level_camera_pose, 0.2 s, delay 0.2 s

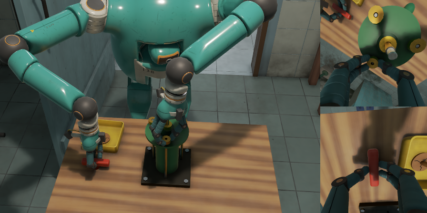R -222 1014 848, 1 100 0, 8 0 100, 19, tips 0 -18 144, 12 18 146, -12 18 146. L 15 847 793, -13 99 -7, 89 15 44, 15, tips 0 16 145, 12 -16 145, -12 -17 145. Base. Camera 1049, 0 67 74, 100 1 0
R445753462501600500508500600019t500500500i500500500m500500500 L504712448487599493589515544015t500500500i500500500m500500500 B500500500

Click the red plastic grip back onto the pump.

R445753462501600500508500600001t500538474i500468483m500468483 L504712448485599499599515500000t500481491i500514495m500516493
